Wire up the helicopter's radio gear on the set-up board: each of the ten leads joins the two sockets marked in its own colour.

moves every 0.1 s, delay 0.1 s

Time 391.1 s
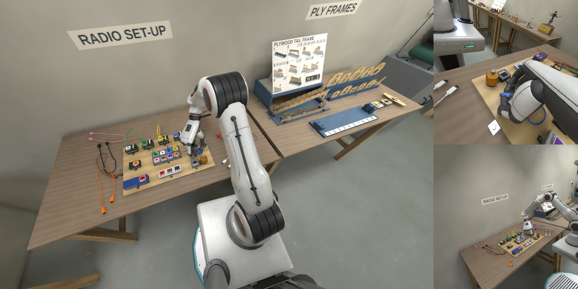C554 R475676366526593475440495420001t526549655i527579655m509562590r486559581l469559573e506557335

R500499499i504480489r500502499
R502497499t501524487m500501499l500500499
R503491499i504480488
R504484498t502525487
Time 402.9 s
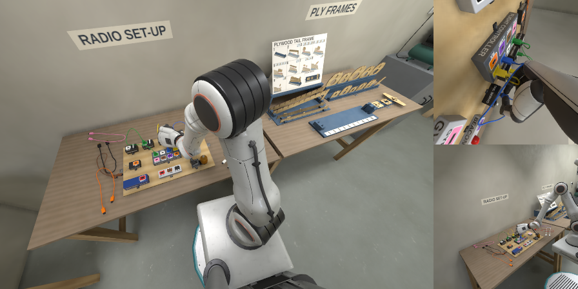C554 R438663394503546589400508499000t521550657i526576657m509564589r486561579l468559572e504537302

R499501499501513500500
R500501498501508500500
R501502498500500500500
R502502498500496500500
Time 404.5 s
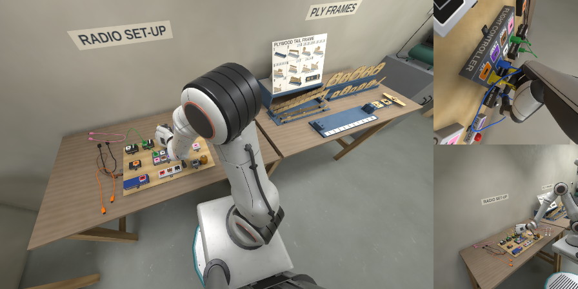C554 R438663394514547587401511510000t520550657i526576657m510565587r485562578l468560571e503537301

Rt507523488i504483490m500500501
Rt507525486i504481488m500500501
Rt507528484i504479487
Rt508529483i505478486
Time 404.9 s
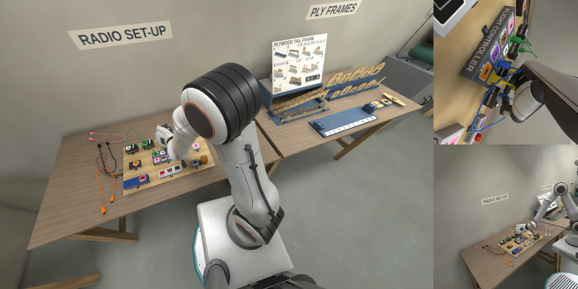C554 R438663394514547587401511510000t520550657i526576657m509564589r485561579l468559572e503537301

hold
R502500500499500500500
R501498500
R501498501499500500500
R501498501498500499500t507525486i504481489r500501500
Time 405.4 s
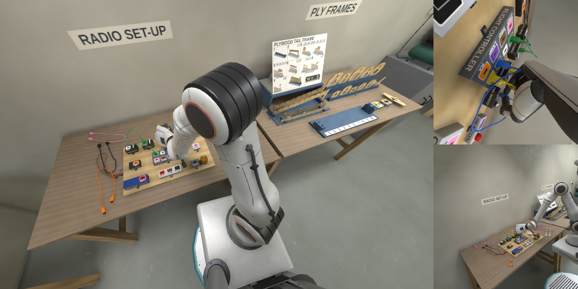C554 R438663394514548586401512510000t520550657i526576657m509564589r485561579l468559572e503537300

R501499501t506521489i503485492m500501498r500501498l500501499
R501500500t505516491i502489494
R501501500m500500499r500500499l501500500
R501501500m500500501r500500501
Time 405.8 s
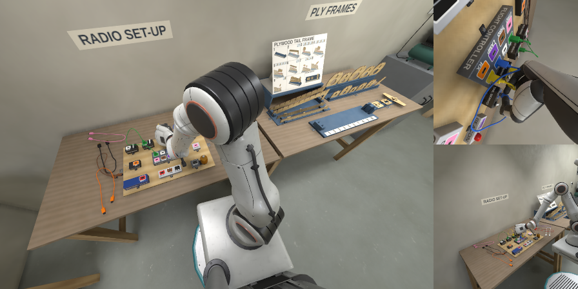C554 R438663394515550585401513510000t520550657i526576657m509565587r486562577l468560570e504536300

hold
Rt506519490i503487493m500500501l501500501
Rt506521489i503485492
Rt506523488i503483490m500499501
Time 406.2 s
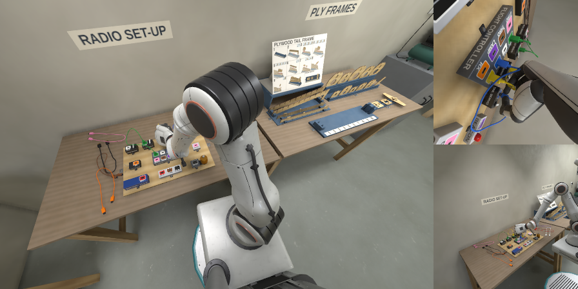C554 R437663394515550586401513510000t521550657i529576657m509565588r486562579l469560572e503536300

R502502499t506526485i502481488
Rt507528484i503479487
Rt508529483i505478486
R502501500500499500500
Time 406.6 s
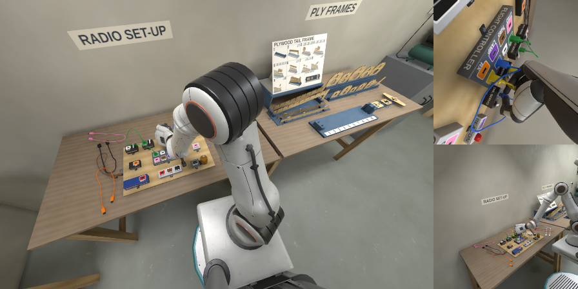C554 R438663394515550585401513510000t520550657i527576657m509564589r486562579l469560572e503536301

R503501499501494500500
R504501499501489500500
R504501499501487501500
R504501500501486501500
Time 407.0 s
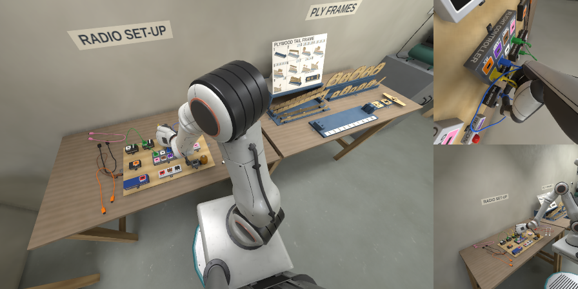C554 R438663394505549587401513499000t520550657i526576657m509564589r486562579l469560572e505536301

R505501500501486500500
R505502500501487500500
R504502500501489500500
R503502500500493500500
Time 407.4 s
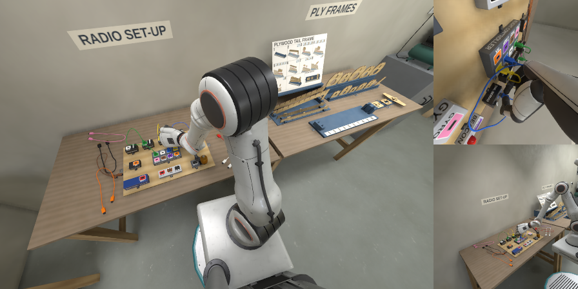C554 R438663394487546588403513478000t520550657i526576657m509564589r486562579l469560572e510536304

R501502500500501500500
R500502500500509500500
R500502500500509500500
R500502499500506500500
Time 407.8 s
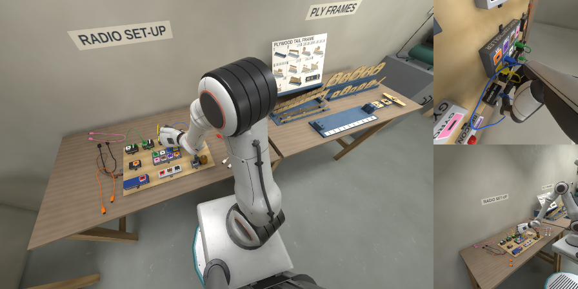C554 R438663394492547588402513484000t520550657i526576657m509564589r486562579l469560572e509536304

hold
hold
hold
R501500499
R501498499500500501500
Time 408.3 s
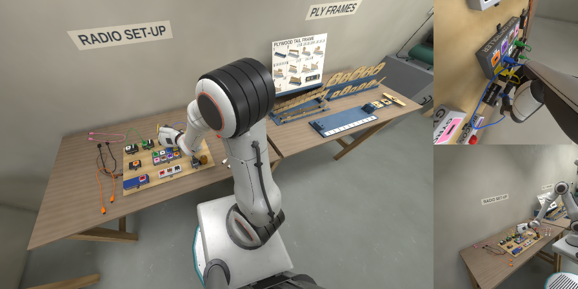C554 R438663394495547588402513487000t520550657i526576657m509564589r486562579l469560572e508536303

R501498499500498501500
R501499500500497501500t507527484i504479487
R500500500t507523487i504483490m500501499r500500499
R500501500500500501500t506519490i503487493m500501498r499501498l500501499
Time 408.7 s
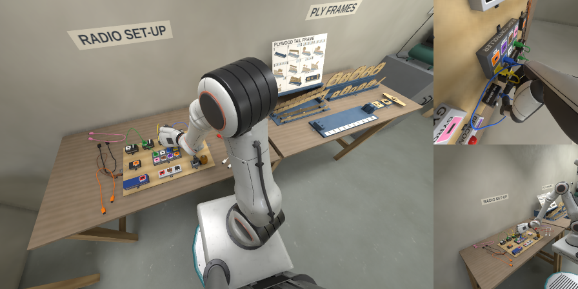C554 R437663394492547588402512484000t520550657i527576657m509564589r486562579l469560572e509536303

R501501500t505516491i502489494r500500499l500500499
R502502500t506517491i502488494m500499500l501500500
Rt505520489i500486492m500500501r500499501l501499501
Rt506522488i502483490
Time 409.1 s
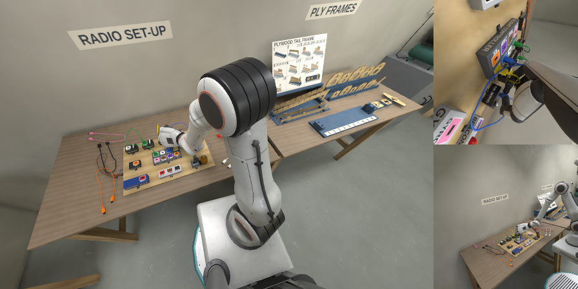C554 R437663394491547588402511484000t521550657i528576657m509564587r486562578l468560571e508536304

Rt506524486i502481489m500500501
R501501500t508527485i504479487
Rt508529483i504478485
hold
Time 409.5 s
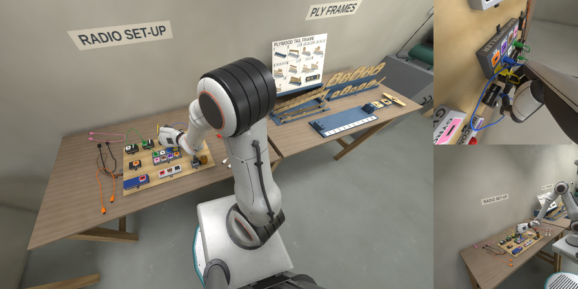C554 R437663394491547588402512484000t520550657i527576657m509564588r486561579l468559572e508536304

R501501500500501500500
R500501500500505500500
R500501500500509500500
R499501500499510500500
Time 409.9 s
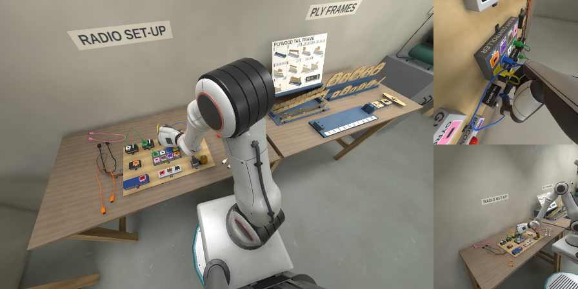C554 R437663394498548588401512491000t520550657i527576657m509564588r486561579l468559572e507536303

R499501500498508500500
R502501500499499501500
R504501499500489503500
R505501499501485503500
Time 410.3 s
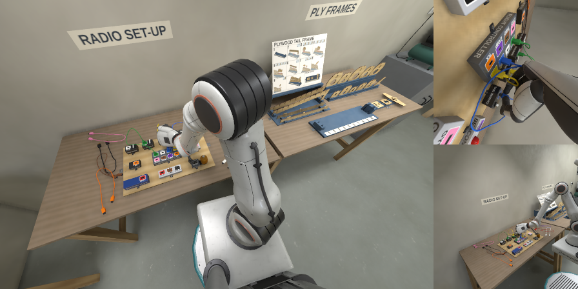C554 R437663394496549587401510490000t520550657i527576657m509564588r486561579l468559572e508536303

R505502499502484501500
R505503499502486499500
R504503499502489498500
R502502500500499498500
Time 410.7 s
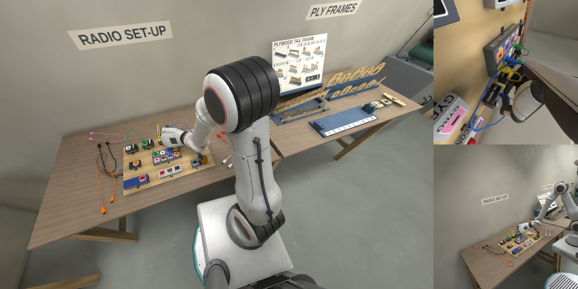C554 R437663394478546586405511470000t520550657i527576657m509564588r486561579l468559572e511536307

R500502501498508499500
R500502500498510500500
R500502500499508501500
R501503499
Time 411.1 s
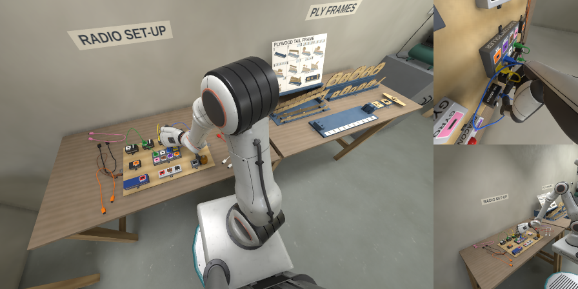C554 R437663394489548587402511481000t520550657i527576656m509564588r486561579l468559572e509536304

hold
R501503499500501500500
hold
hold
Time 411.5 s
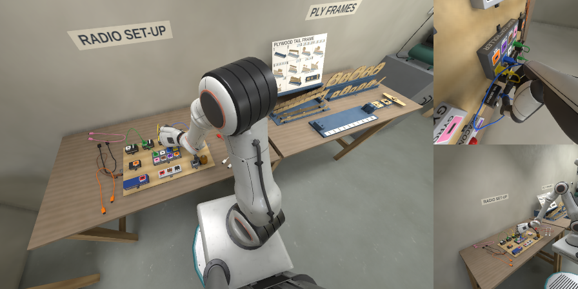C554 R437663394490548587402511482000t520550657i527576656m509564588r486561579l468559572e509536304

R501500499
R501498500500500501500
hold
R500499501500500501500t507525486i504481489
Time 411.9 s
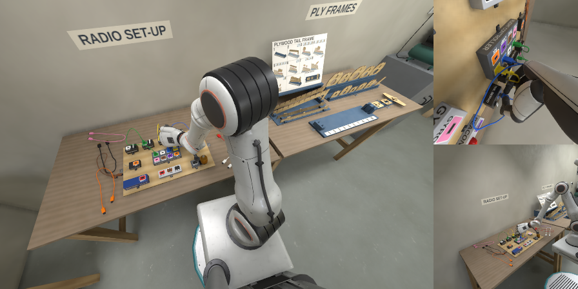C554 R437663394489549587402510482000t520550657i527576656m509564588r486561579l468559572e509536304

R500500501t507521489i503485492m500501498r500501498l500501499
R501501501500500501500t506516491i502489494
R501501500m500500499r500501499l501500500
R501502500t507519490i503487493m500499501r500500501
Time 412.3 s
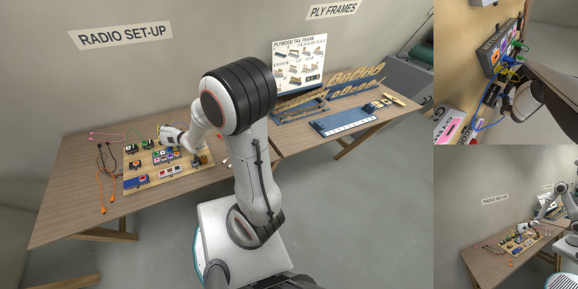C554 R437663394489549587402509482000t520550657i526576657m509565587r486562578l468560571e509536305

Rt507521488i503485491m500499502
Rt507524487i503482490l501500501
Rt506526485i501481488
Rt507528484i503479487
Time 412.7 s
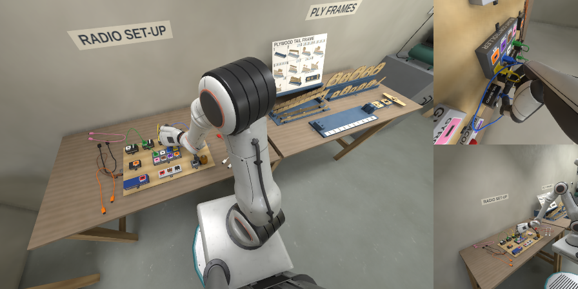C554 R437663395489549587402509482000t520550657i527576657m509564589r486562579l469560572e509536305

Rt508529483i504477485
hold
hold
R501501500500505500500
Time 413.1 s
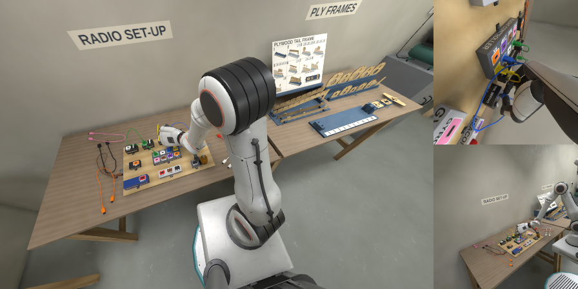C554 R437663395489549587402509482000t519550657i527576657m509564589r486562579l469560572e509536305

R500501500500510500500
R499501499500512499500
R499501499499512499500
R499501500499512499500
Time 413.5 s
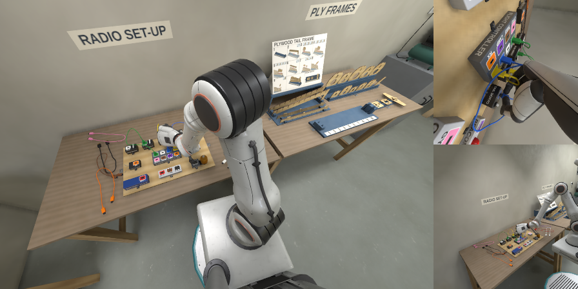C554 R437663395501549587401510496000t519550657i527576657m509564589r486562579l469560572e506536303

R499501500499511499500
R499501499499511499500
R499501499500511500500
R499501499501510500500
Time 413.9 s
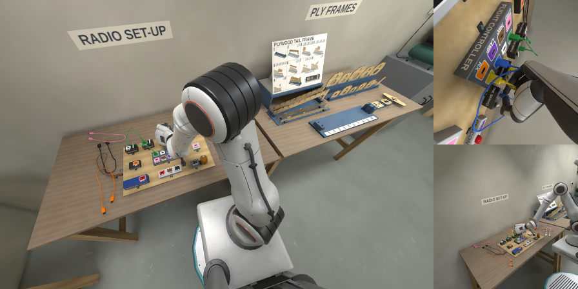C554 R437663395516550585401511512000t519550657i527576657m509564589r486562579l469560572e503537301

R500501499500507500500
R501501499500502500500
R502501498500497500500
hold
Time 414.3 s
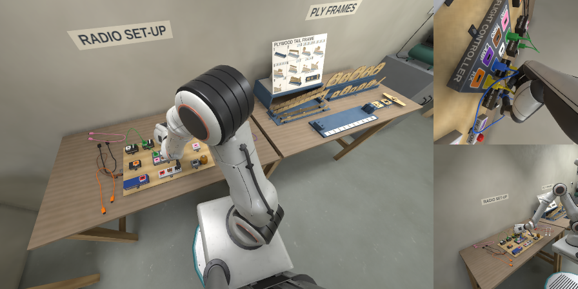C554 R437663395521550584402511518000t519550657i527576657m509564589r486562579l469560572e501538301

R502501499500498500500
hold
R501501499500500500500
hold
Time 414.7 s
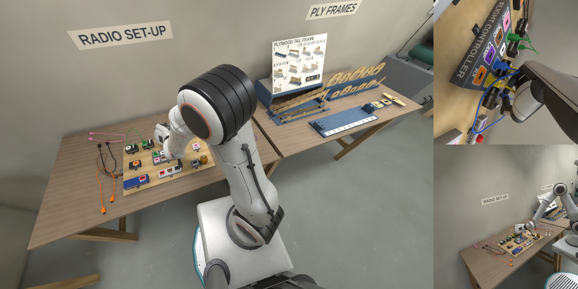C554 R437663395520550584402511516000t519550657i527576657m509564589r486562579l469560572e501537301

hold
R502500499
R502498499500499501500
R503498498501498501500
R503498498501497502500t508525485i504481488
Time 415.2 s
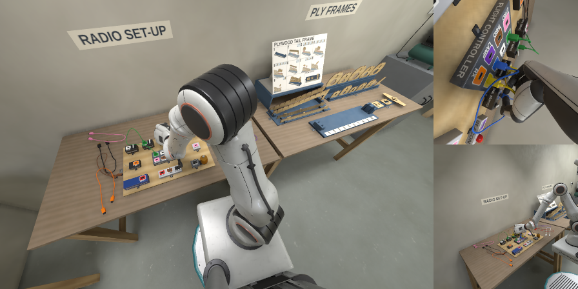C554 R437663395519550584402510516000t519550657i527576657m509564589r486562579l469560572e502537301

R502500499t507521488i503485491m500501498r499501498l500501499
R501501500t506517491i502489494
Rm500500499r500500499
R501502499t507518491i503488494m500500501r500499501l501499501
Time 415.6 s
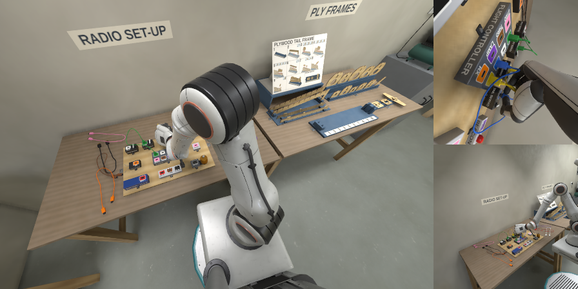C554 R437663395516550585401509513000t519550657i526576657m509565587r485562578l468561571e502537301

Rt507520489i503485492
Rt507522488i502483490m500500501
R502502499t507525486i502481488
Rt508527485i503479487
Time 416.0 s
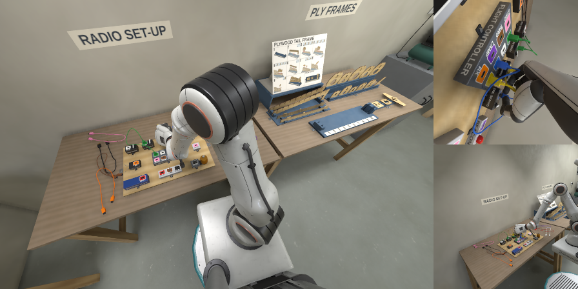C554 R437663395516550585401509513000t520550657i528576657m509565588r486561579l468560572e502537301

Rt508529483i503477485
hold
R502501500500499500500
R502501500499495500500
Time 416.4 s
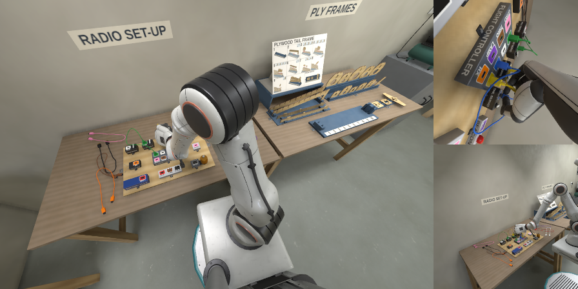C554 R437664395516550585401509513000t519550657i527576657m509565588r486561579l468560572e502537301

R503500499498491500500
R504500500498490501500
R504500500498491501500
R503501500499494501500
